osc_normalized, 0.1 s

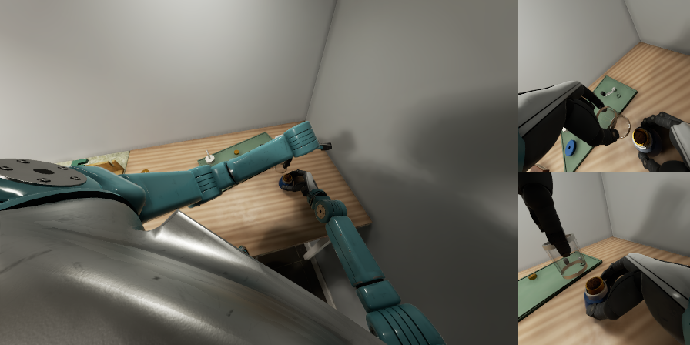R 491 127 24, 0 82 -58, 100 0 0, 49, tips 15 13 125, 22 74 126, 4 78 125. L 495 170 126, 1 -1 -100, -66 -75 0, 26, tips 15 -18 124, 16 -74 125, 6 -44 63. Base. Head 30 54. Camera 99 37 605, 51 30 -81, 51 -86 0

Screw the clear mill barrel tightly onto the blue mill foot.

[0.000, 0.000, 0.000, 0.000, 0.000, 0.000, 0.30, 0.000, 0.000, 0.000, 0.000, 0.000, 0.000, 0.000, 0.000, 0.000, -0.013, -0.047, -0.010, 0.006, 0.009, 0.085, 0.77, 0.000, 0.000, 0.000, 0.000, 0.000, 0.000, 0.000, 0.000, 0.000, 0.000, 0.000, 0.000, 0.000, 0.000]
